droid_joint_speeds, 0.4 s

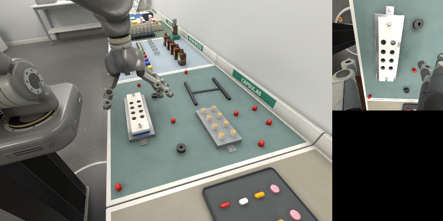R joints 99 31 111 140 -53 67 19, 363 -6 86, 0 0 -100, 100 -3 0, 152, tips 0 -92 176, 30 121 160, 0 91 178, -30 120 161. Torso joints 665. Base. Camera 361 -472 407, 18 74 -65, 96 -28 -6

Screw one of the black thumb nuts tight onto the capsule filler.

[-0.13, 0.01, -0.05, -0.05, -0.03, 0.03, -0.19, 0.12, 0.000, 0.036, 0.000, 0.000, 0.000, 0.000, 0.000, -0.037, 0.000, 0.000, 0.000, 0.000, 0.000, 0.000, 0.000, 0.000]
